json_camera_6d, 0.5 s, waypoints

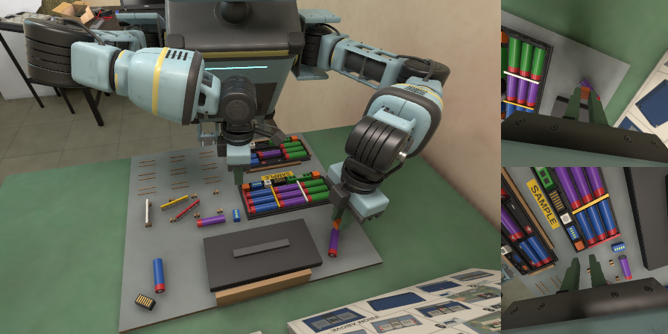R -29 21 644, -3 70 71, 6 71 -70, 18. L 190 112 562, -3 71 70, 39 65 -65, 15. Base. Camera 546, 3 -71 -71
{"right": {"position": [-0.029, 0.021, 0.644], "rotation": [0.998, -0.023, 0.058, 0.057, 0.713, -0.699], "gripper": 0.018}, "left": {"position": [0.190, 0.112, 0.562], "rotation": [0.921, -0.256, 0.294, 0.389, 0.652, -0.651], "gripper": 0.015}, "base": [0.000, 0.000, 0.000]}

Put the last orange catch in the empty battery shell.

{"right": {"position": [-0.110, 0.110, 0.552], "rotation": [0.991, 0.110, -0.078, -0.133, 0.696, -0.705], "gripper": 0.018}, "left": {"position": [0.092, 0.030, 0.642], "rotation": [0.943, -0.219, 0.252, 0.333, 0.672, -0.661], "gripper": 0.013}, "base": [0.000, 0.000, 0.000]}
